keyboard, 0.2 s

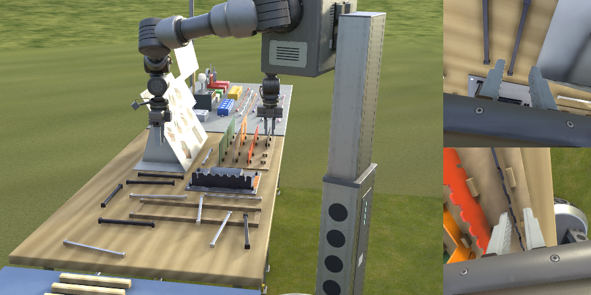R 219 658 2281, 1 100 0, 99 -1 -16, 19. L -219 571 1852, 0 100 0, 15 0 99, 34. Base. Camera 708, 0 31 95, 100 -1 0

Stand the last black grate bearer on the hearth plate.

R> f6
